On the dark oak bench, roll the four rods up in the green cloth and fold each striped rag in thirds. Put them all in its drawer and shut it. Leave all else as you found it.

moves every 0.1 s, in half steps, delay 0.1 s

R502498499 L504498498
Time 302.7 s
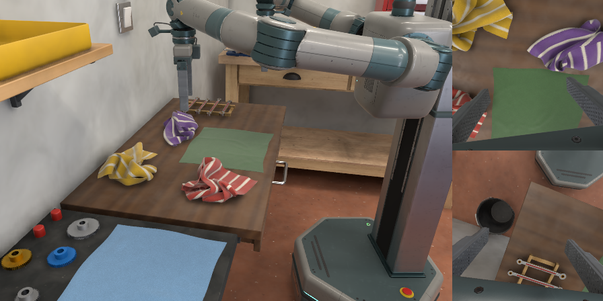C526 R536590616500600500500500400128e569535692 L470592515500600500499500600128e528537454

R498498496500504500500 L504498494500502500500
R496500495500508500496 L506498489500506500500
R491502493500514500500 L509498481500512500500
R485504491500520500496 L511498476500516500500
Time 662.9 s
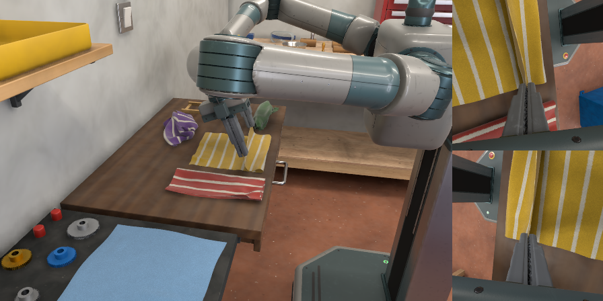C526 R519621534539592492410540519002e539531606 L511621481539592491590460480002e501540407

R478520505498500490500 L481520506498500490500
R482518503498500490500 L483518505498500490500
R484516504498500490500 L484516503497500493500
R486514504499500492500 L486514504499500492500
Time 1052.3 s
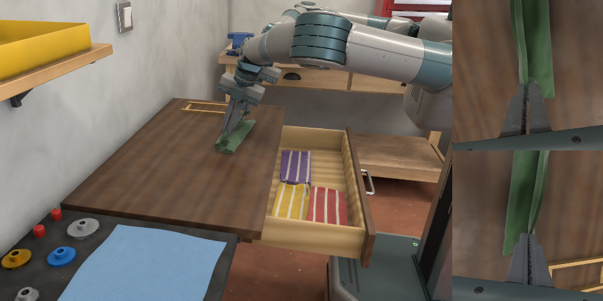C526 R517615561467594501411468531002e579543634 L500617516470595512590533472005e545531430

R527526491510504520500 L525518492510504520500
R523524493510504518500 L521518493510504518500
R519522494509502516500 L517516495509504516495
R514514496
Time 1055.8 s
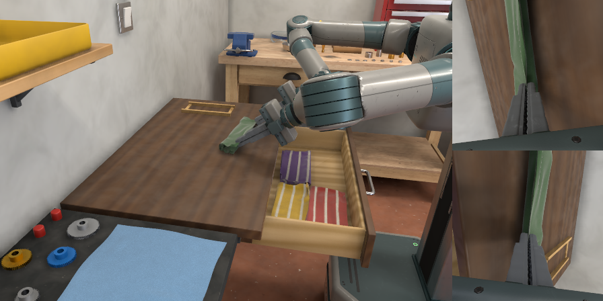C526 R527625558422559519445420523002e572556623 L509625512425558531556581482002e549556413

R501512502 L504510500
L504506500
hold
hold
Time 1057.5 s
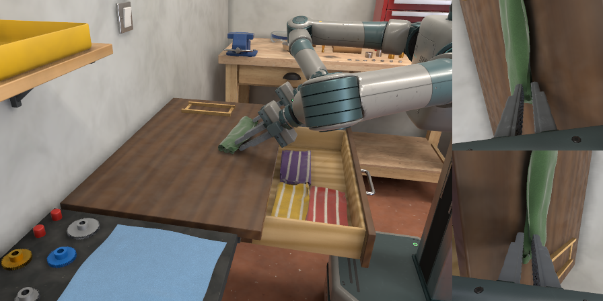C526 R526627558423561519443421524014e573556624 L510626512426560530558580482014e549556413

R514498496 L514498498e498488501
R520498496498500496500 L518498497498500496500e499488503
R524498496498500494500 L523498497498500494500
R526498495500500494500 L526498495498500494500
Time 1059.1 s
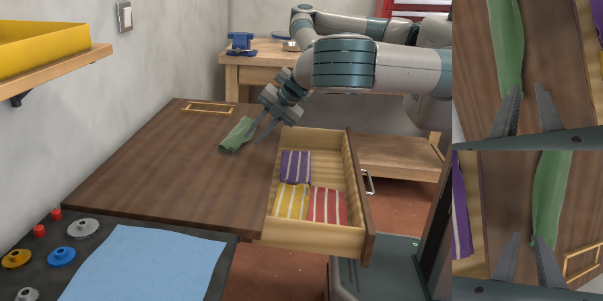C526 R536620556448584514421447529025e576545629 L519620510451583526580555475025e552537411

L504496500498500496500
hold
hold
hold
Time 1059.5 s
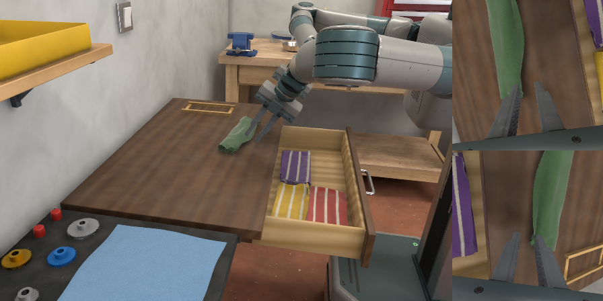C526 R536618555451586513419450530025e576544629 L520618509455585525582551474025e552535412

R497498503496500495506 L495498504498500496506
R491498504492498492513 L490496508498500490513
R483498505487498486500 L484496513496502484500
R479496507486498482506 L478496516495502478506
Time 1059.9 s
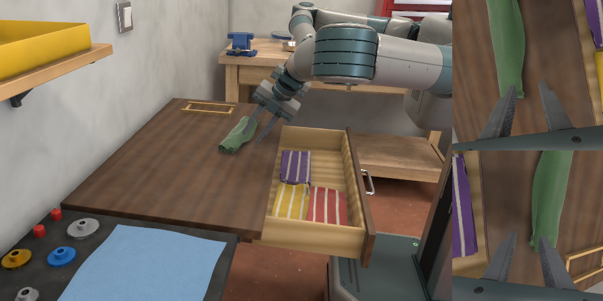C526 R535618556455589510417454531038e578544632 L518618510459588524584547473038e552533413

R474496506482498477500 L475496519494502476500
R471496508481496475506 L474496520494502474506
R470496506481496475500 L474496520494502474500
R470496506484496477505 L474496520495502474505
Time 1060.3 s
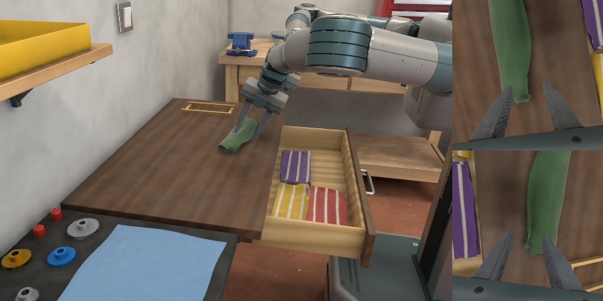C526 R531618557466594501411467533050e580545635 L514618513470593522589535471050e550531417

R469496504486498478500 L476498521495502474500
R471500503489498479506 L476500521494502474505
R469502504491498478500 L478502525494502476500
R469506504491498478504 L478502525493502477504
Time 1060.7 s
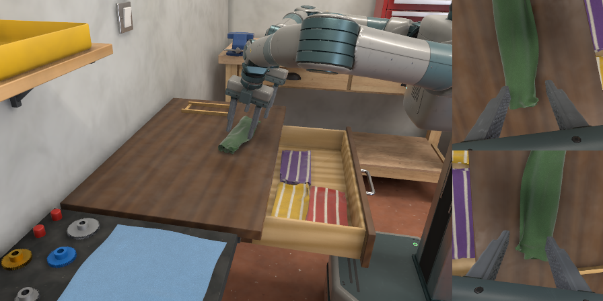C526 R525618557479598494408482534061e580547637 L509618516485597519593520469059e547532424

R469506504491498478500 L480506524493502479500e478514561
R470506502491498480505 L481506523493502479504e479516563
R475506502493500483500 L484504520495502483500e482516555
R482504499495500487500 L489504515496500486500e486514545
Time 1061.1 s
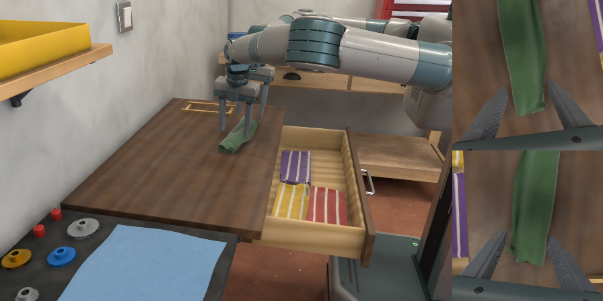C526 R519620558493599488406498533070e577550633 L505619520499599515594505467067e543534436

R489502500497500493500 L495502509497500493500e491510530
L500500504
R500498500
hold
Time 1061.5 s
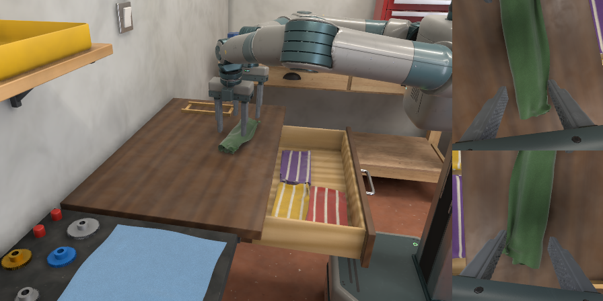C526 R518620558497599486406501533070e576551631 L505620522503599513594502467067e542535439

R503498501500500500500
hold
R503502501 L500502500
R502506499 L500506500
R502514499 L503514501
R500522500 L503520501
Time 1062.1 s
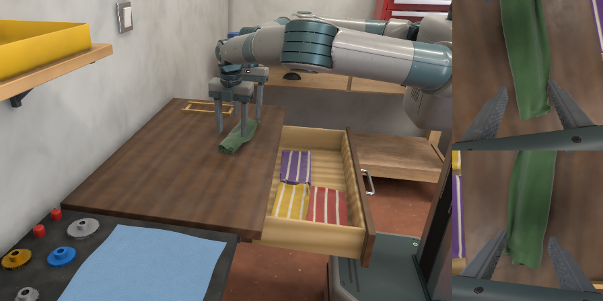C526 R518621558497599486406501533070e576552631 L504621522503599514594502467067e542536439

R501528502 L503526501
R503530501 L502530499
R503530501 L502532499
R503528501 L501530502
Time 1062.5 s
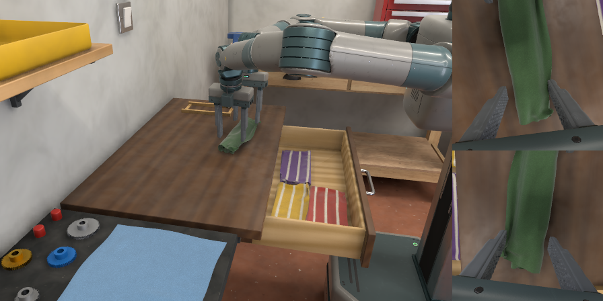C526 R518626558497599487406502533070e576555631 L504626522503599513594502467067e541539439

R502524499 L501524502
R500518500 L501518502
R502512499 L502512499
hold
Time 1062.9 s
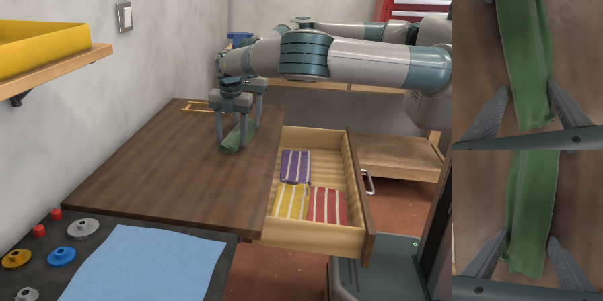C526 R518630558497599486406502533070e576557631 L504630522503599513594502467067e541541440

hold
hold
R501498502500500500495 L503498501500500500496
hold
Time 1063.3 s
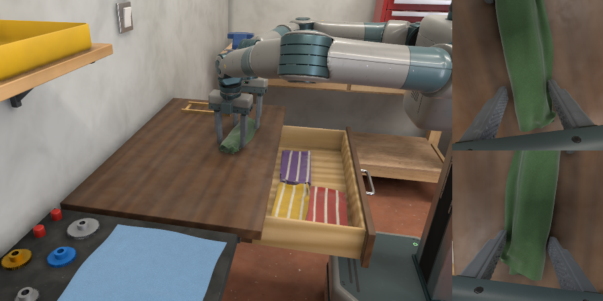C526 R518630558497599486406501533070e576557631 L504630522503599513594502467063e541541440

L503498501
hold
R502498499500500500494 L502498499500500500496
L502498499
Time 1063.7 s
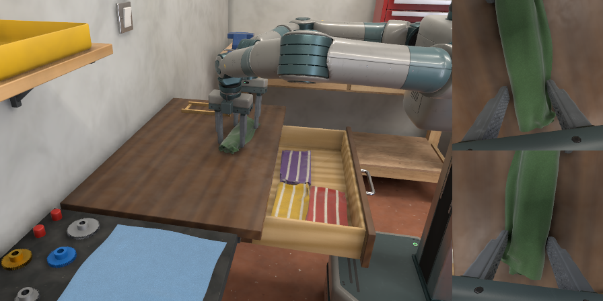C526 R518630558497599486406502533059e576557631 L504630522503599513594502467059e541541440

hold
hold
R501498502500500500495 L504498500500500500495
hold
hold
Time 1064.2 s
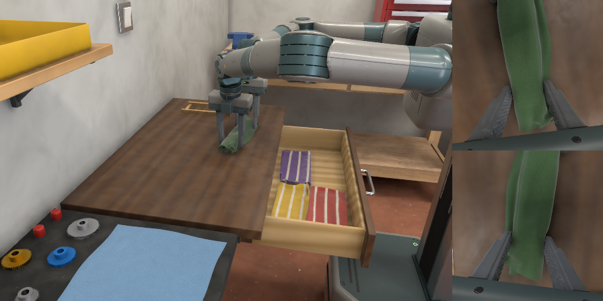C526 R517630558497599486406502533054e576557631 L504630522503599513594502467054e541541440

L502498499
hold
hold
R502498499
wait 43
R502498499501500502494 L503498501500500500496
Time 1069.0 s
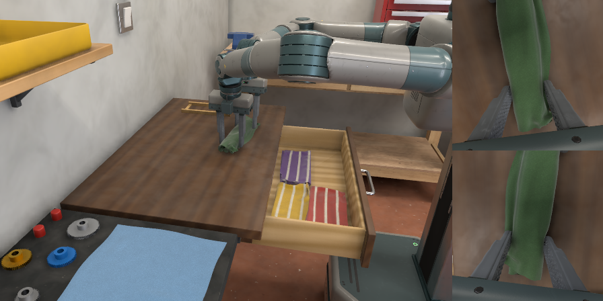C526 R517630558497599486406502533054e576557631 L504630522503599513594501467054e541541440

hold
R501498502
R501498502500500500500
hold
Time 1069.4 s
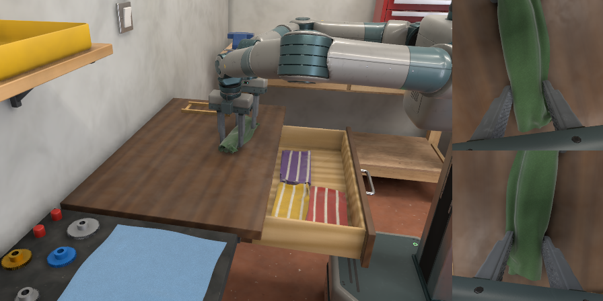C526 R517630558496599487406501533048e576557631 L504630522503599513594501467050e541541440

L502498499501500502497
L502498499501500502490
hold
L502498499500500500507
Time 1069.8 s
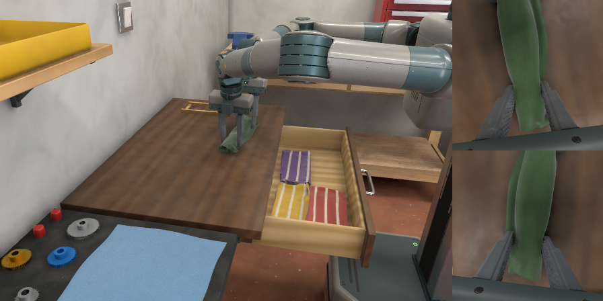C526 R517630558497599487406501533048e576557631 L504630522503599514594502467043e541541439

hold
R502498499500500500495
L503498501500500500496
R502498499500500500495
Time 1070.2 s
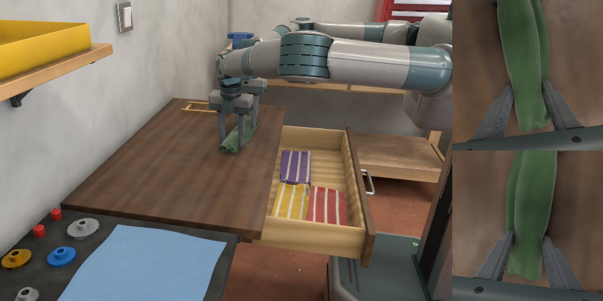C526 R517630558497599487406501533043e576557631 L504630522503599514594502467048e541541440

R503498501500500500497
hold
hold
R502498499500500500490 L502498499500500500490
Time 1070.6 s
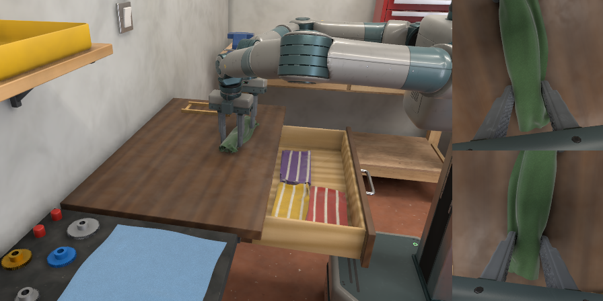C526 R517630558497599487406501533040e576557631 L504630522503599514594502467046e541541440

R502498499500500500490 L502498499500500500490
L502498499500500500490
L502498499500500500490
R502498499500500500490 L502498499500500500490
R503498501500500500490
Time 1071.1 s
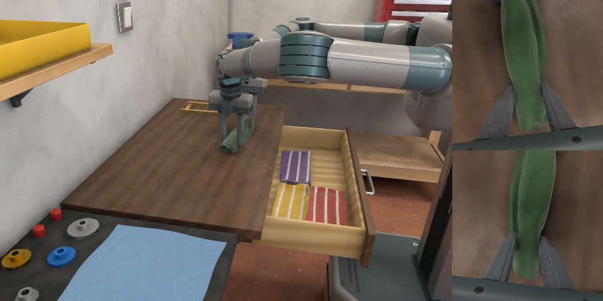C526 R517630558497599487406502533035e576557630 L504630522503599514594501467042e541541440

R503498501500500500490
hold
hold
hold
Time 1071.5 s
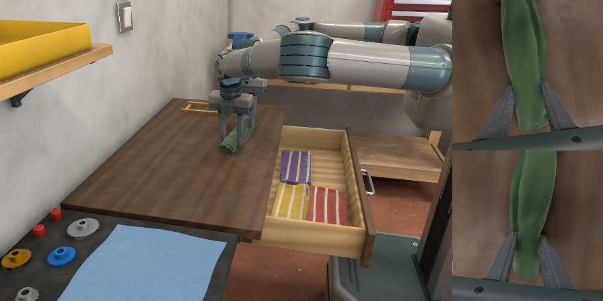C526 R517630558497599487406502533035e576557631 L504630522504599514594501467042e541541440

hold
hold
hold
hold
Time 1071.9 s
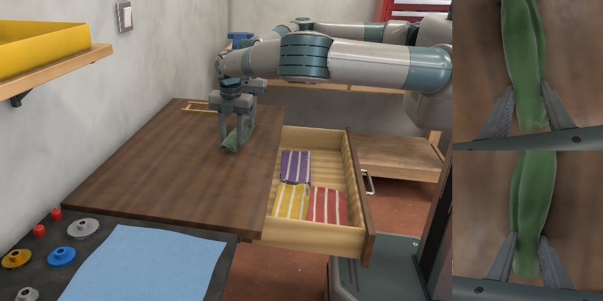C526 R517630558497599487406502533035e576557631 L504630522504599514594501467042e541541440

hold
hold
hold
hold
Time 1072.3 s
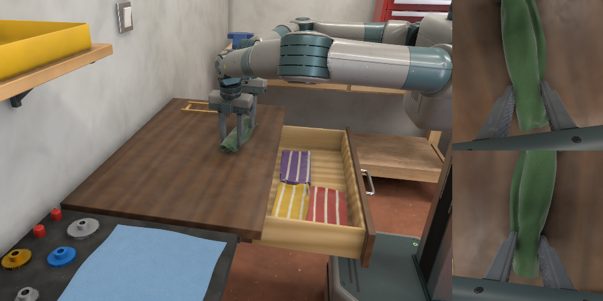C526 R517630558497599487406502533035e576557631 L504630522504599514594501467042e541541440

hold
hold
hold
hold
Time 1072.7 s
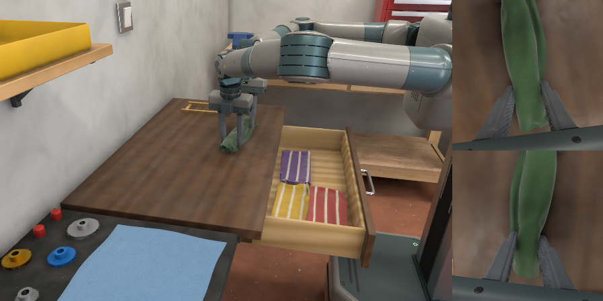C526 R517630558497599487406502533035e576557631 L504630522504599514594501467042e541541440

hold
hold
hold
hold
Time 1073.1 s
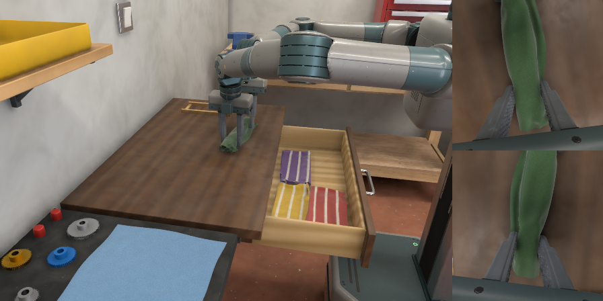C526 R517630558497599487406502533035e576557631 L504630522504599514594501467042e541541440

hold
hold
R502494499 L504494500
R503490501 L504492500
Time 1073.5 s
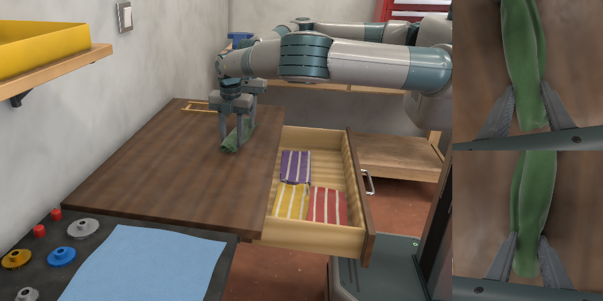C526 R517630558497599487406502533035e576557631 L504630522504599514594501467042e541541440

R504486500 L506486500e502488504
R506480500 L506480500
R506476500 L506476500
R507474497 L508474499
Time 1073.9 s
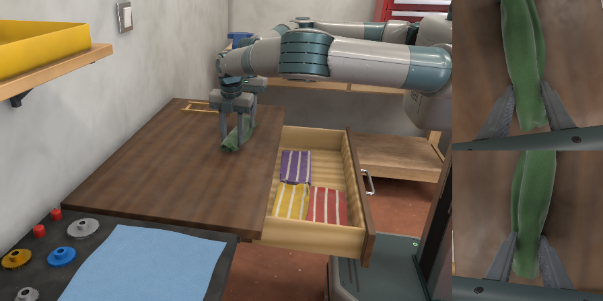C526 R518628558497599487406502533035e576556631 L505628522503599514594501467042e541539439

R507474497 L507474497
R507474497 L507472497
R508474499 L506474500
R506476500 L506476500
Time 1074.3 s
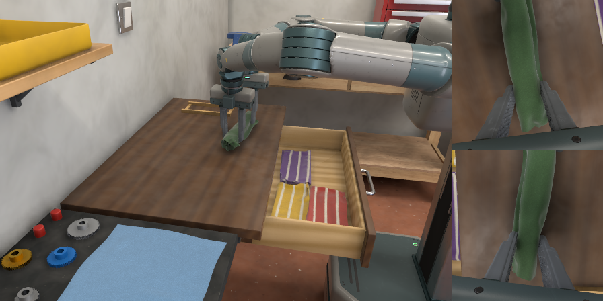C526 R518625558497599487406502533035e576554631 L506625521503599513594501467042e542537439

R506480500 L506480500
R504484500 L506484500
L504488500
hold
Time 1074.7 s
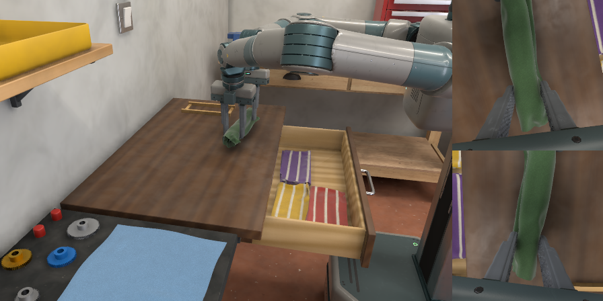C526 R519622558497599487406502533035e577553631 L506622521503599514594501467042e542536438

hold
hold
R502496499
hold
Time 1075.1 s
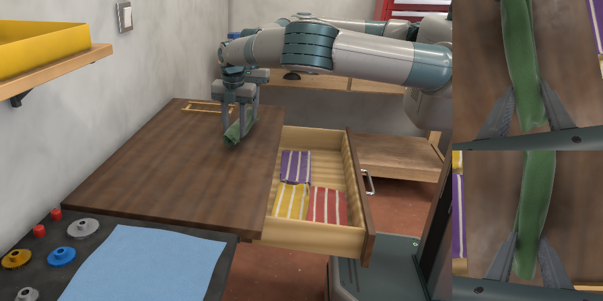C526 R519622558497599487406502533035e577553631 L506622521503599514594501467042e542536438

hold
hold
hold
hold
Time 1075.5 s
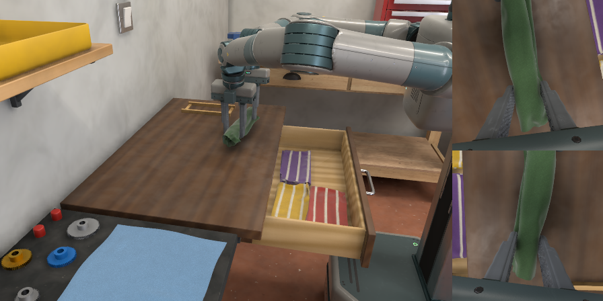C526 R519622558497599487406502533035e577552631 L506622521503599514594501467042e542536438

hold
hold
hold
hold
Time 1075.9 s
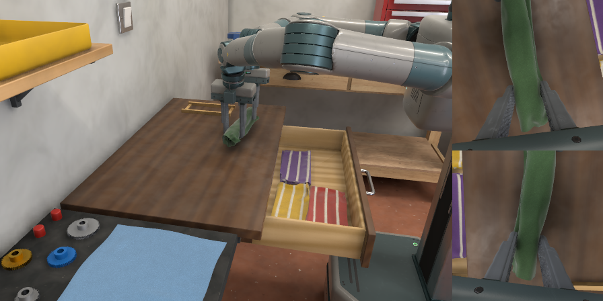C526 R519622558497599487406502533035e577553631 L506622521503599513594501467042e542536438

hold
hold
hold
hold
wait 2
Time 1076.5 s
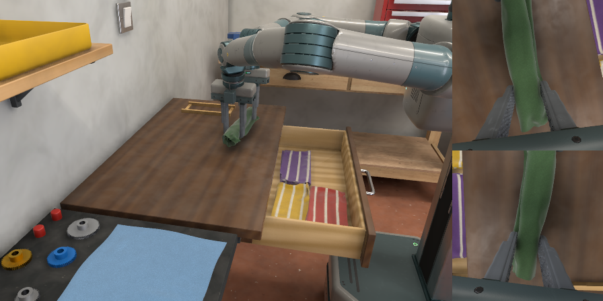C526 R519622558497599487406502533035e577552631 L506622521503599513594501467042e542536438

hold
hold
hold
hold
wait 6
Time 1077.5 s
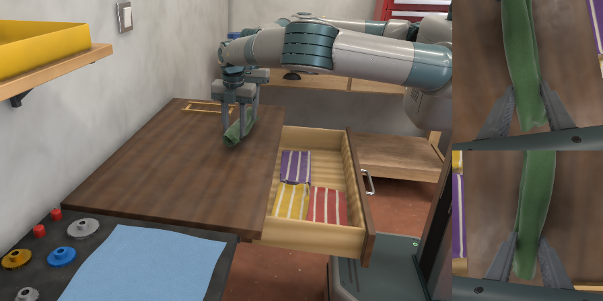C526 R519622558497599487406502533035e577552631 L506622521503599513594501467042e542536438

hold
hold
hold
hold
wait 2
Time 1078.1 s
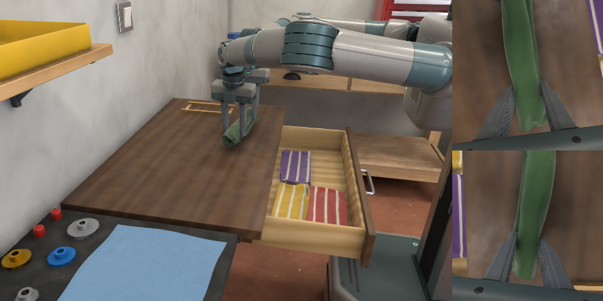C526 R519622558497599487406502533035e577552631 L506622521503599513594501467042e542536438

hold
hold
hold
hold
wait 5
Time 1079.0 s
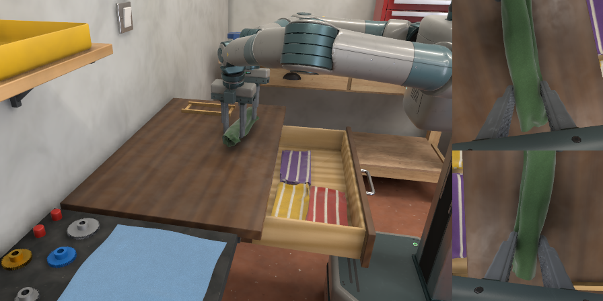C526 R519622558497599487406502533035e577552631 L506622521503599514594501467042e542536438

hold
hold
hold
hold
hold
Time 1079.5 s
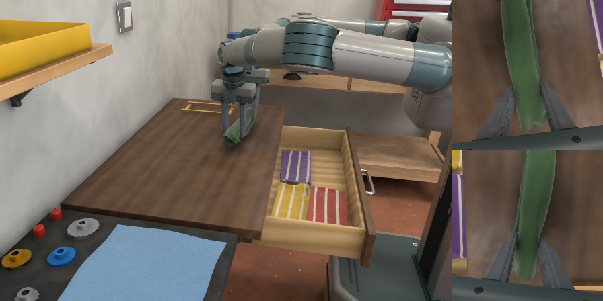C526 R519622558497599487406502533035e577552631 L506622521503599513594501467042e542536438

hold
hold
hold
hold
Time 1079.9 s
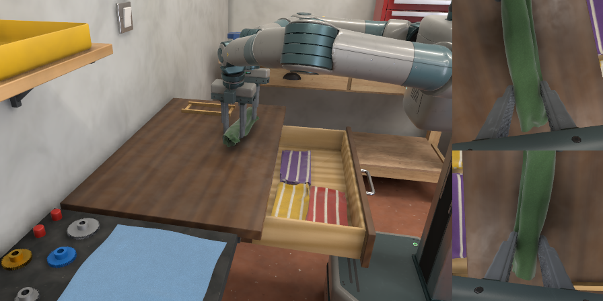C526 R519622558497599487406502533035e577552631 L506622521503599513594501467042e542536438

hold
hold
hold
hold
hold
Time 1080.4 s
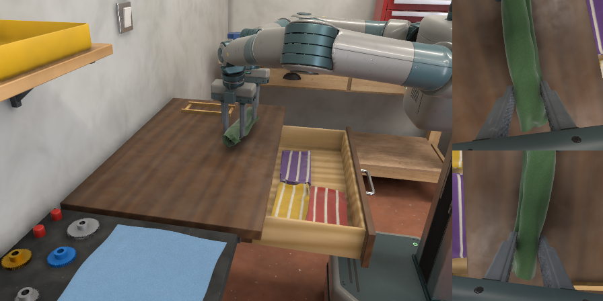C526 R519622558497599487406502533035e577552631 L506622521503599513594501467042e542536438

hold
hold
hold
hold
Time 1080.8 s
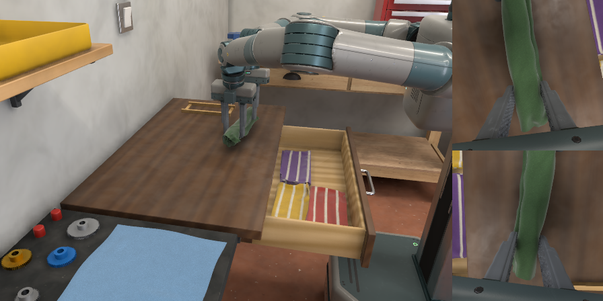C526 R519622558497599487406502533035e577552631 L506622521503599514594501467042e542536438

hold
hold
hold
hold
hold
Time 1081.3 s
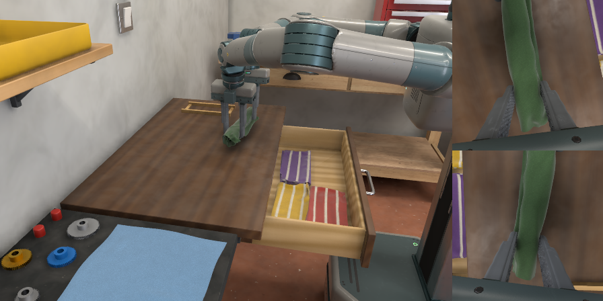C526 R519622558497599487406502533035e577552631 L506622521503599513594501467042e542536438

hold
hold
hold
hold
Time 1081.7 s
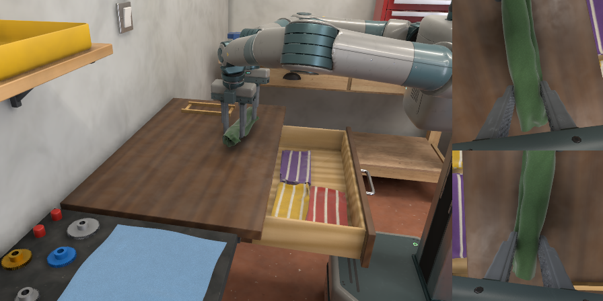C526 R519622558497599487406502533035e577552631 L506622521503599514594501467042e542536438

hold
hold
hold
hold
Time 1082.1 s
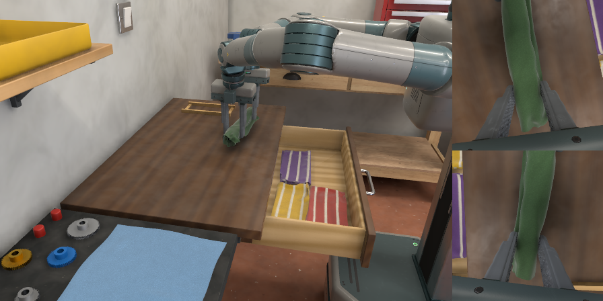C526 R519622558497599487406502533035e577552631 L506622521503599513594501467042e542536438

hold
hold
hold
hold
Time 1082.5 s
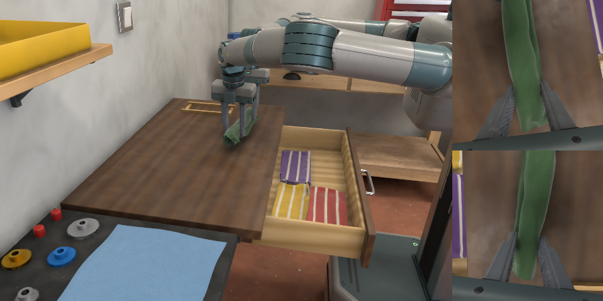C526 R519622558497599487406502533035e577552631 L506622521503599513594501467042e542536438

hold
hold
hold
hold
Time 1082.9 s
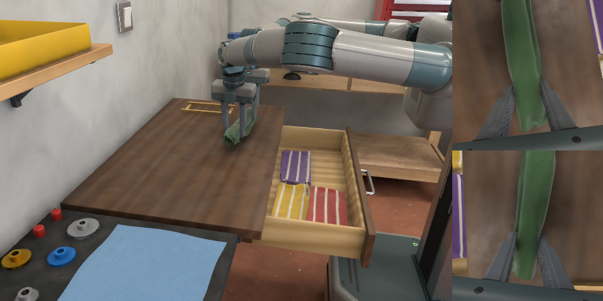C526 R519622558497599487406502533035e577552631 L506622521503599513594501467042e542536438

hold
hold
hold
R507496501 L507496501
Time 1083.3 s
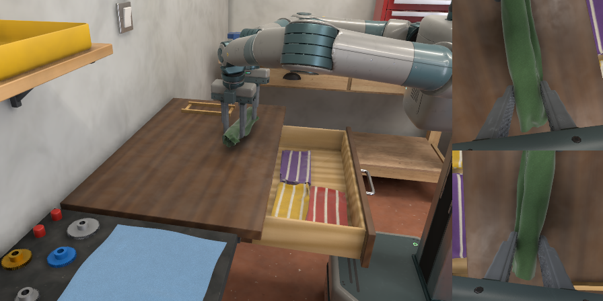C526 R519622558497599487406502533035e577552631 L506622521503599513594501467042e542536438

R513496501 L513496501
R520496502 L520494502501498502500
R525494503500498500500 L527494502
R528494504e507496512 L532494504
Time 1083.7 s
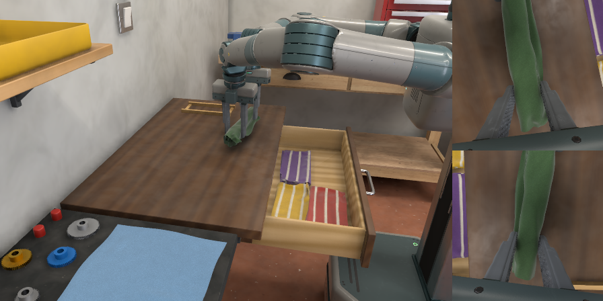C526 R520622558497599487406502533035e577552632 L508622522503599513594501467042e542535438

R530494505500498500500e508496514 L534494503500498500500
R535494505e512492519 L538494503500498500500
R536494504500498500500 L541494504500498500500
R541494504500496500500 L545494505500496500500
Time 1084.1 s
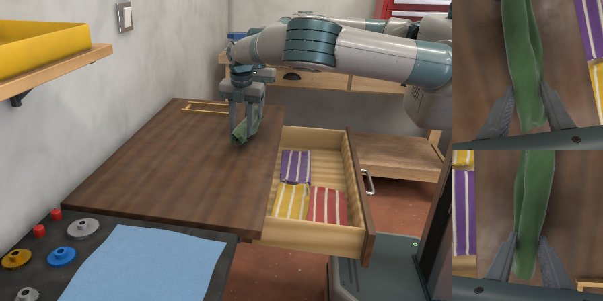C526 R526621559497599487405501532035e579551636 L514621522502599513595502468042e543534436

R544492506 L547492504e504486498
R545494505 L549494503502496499500
R547494504498496501500 L550494505
R547494504 L550494505502496499500
